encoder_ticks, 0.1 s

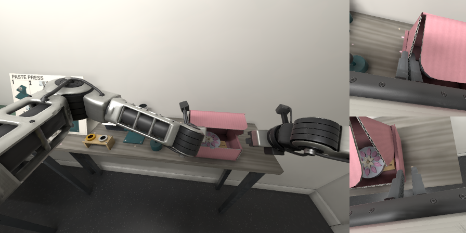R joints 82 72 -93 132 -132 67 67, 437 -255 124, 58 2 -81, 4 -100 1, 16. L joints 89 13 -105 114 -148 90 106, 469 -9 133, 79 -2 -61, -4 -100 -2, 2. Torso joints 440. Base. Head 6 39. Camera 125 9 474, 77 8 -63, 10 -100 0
2981,2869,992,3554,551,2815,2805,16,3057,2201,853,3350,359,3071,3249,2,440,0,0,2048,2113,2492

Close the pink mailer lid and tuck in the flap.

3010,2906,1010,3518,666,2756,2634,16,3057,2200,852,3349,358,3072,3249,0,439,0,0,2048,2113,2492
